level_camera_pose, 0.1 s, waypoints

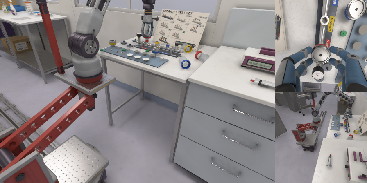R 78 343 1355, -1 100 0, -47 -1 -88, 45, tips 19 -31 146, 18 30 146, -18 30 147, -18 -32 146. Base. Camera 1316, 0 55 83, 100 0 0
R519586589499600500453499412045t500500500i500500500m500500500r500500500 B500500500

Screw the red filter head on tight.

R520586589499600500454499411051t499498500i500503500m500503500r500499500
